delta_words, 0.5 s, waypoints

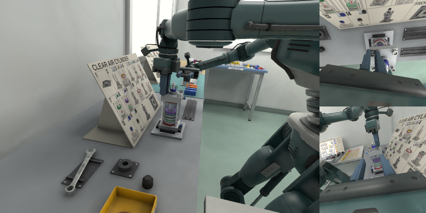R 127 176 856, -32 1 -95, -95 0 32, 40. L 31 195 652, -1 100 -1, 53 1 85, 12. Base. Camera 1143, 3 37 93, 100 -7 0

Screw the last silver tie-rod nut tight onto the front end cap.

R right 0 tipleft 1 L right 0 cw 28 close 12 B500500500
